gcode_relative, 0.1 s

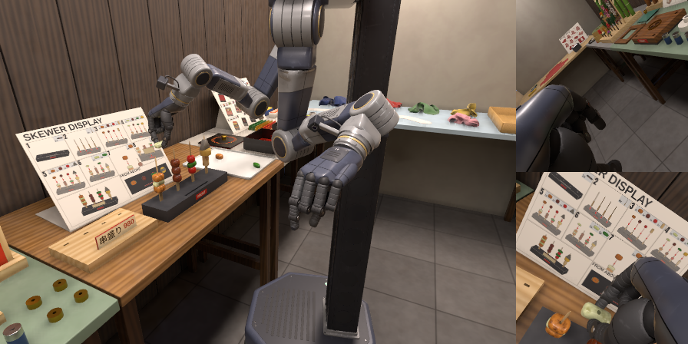R 474 139 218, 5 17 -98, 96 -30 0, 4, tips 16 34 124, 15 61 125, 7 44 63, -10 43 56, -22 42 51. L 39 500 212, 20 28 -94, -54 -77 -34, 25, tips 15 -19 124, 15 -75 126, 6 -44 74, -10 -41 66, -21 -39 59. Base. Camera 40 967 497, 16 -91 -39, -99 -17 -1

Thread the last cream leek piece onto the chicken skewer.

T1 G91 G1 X-0.2 Y-0.3 Z0.1 A0.0 B0.0 C0.0 S0.0
T1 M100 (thumb) 0.0 -1.2 0.1
T1 M100 (index) 0.0 1.5 0.5
T1 M100 (middle) -0.9 0.0 1.0
T1 M100 (ring) 0.1 -0.6 1.3
T2 G91 G1 X0.0 Y0.0 Z0.0 A0.0 B0.0 C0.0 S25.9
